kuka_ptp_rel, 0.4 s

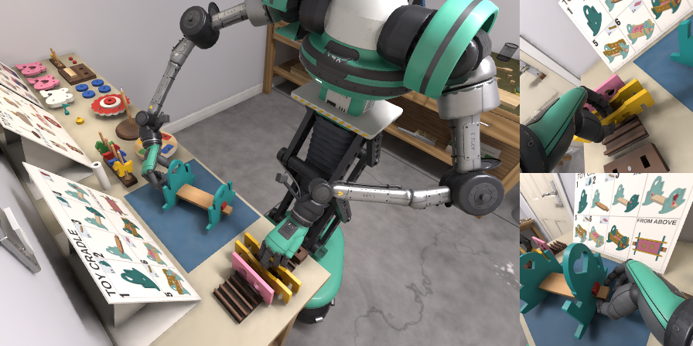R joints 56 55 -100 63 -6 41 120, 454 -256 45, -23 67 -70, 95 33 0, 20, tips 15 22 124, 15 72 125, 7 43 74, -10 40 66, -21 39 59. L joints 8 40 -48 113 -4 -62 60, 407 131 55, 10 0 -100, -100 2 -10, 17, tips 15 -31 124, 24 -63 125, 6 -63 125, -10 -40 66, -21 -39 59. Torso joints 390. Base. Camera 721 341 747, -52 -46 -72, -71 71 6

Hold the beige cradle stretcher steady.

R: PTP_REL {A1 -0.02, A2 -0.13, A3 0.01, A4 -0.20, A5 -0.01, A6 0.08, A7 0.02}
R: GRIP(19.9)
R: SET_thumb({thumb_x -0.2, thumb_y 0.9, thumb_z 0.0})
L: PTP_REL {A1 -0.01, A2 -0.27, A3 -0.06, A4 -0.67, A5 -0.19, A6 0.47, A7 0.03}
L: GRIP(15.4)
L: SET_thumb({thumb_x 0.0, thumb_y -1.4, thumb_z 0.0})
L: SET_index({index_x 0.0, index_y 1.0, index_z 0.0})
L: SET_middle({middle_x 0.0, middle_y 1.1, middle_z 0.0})
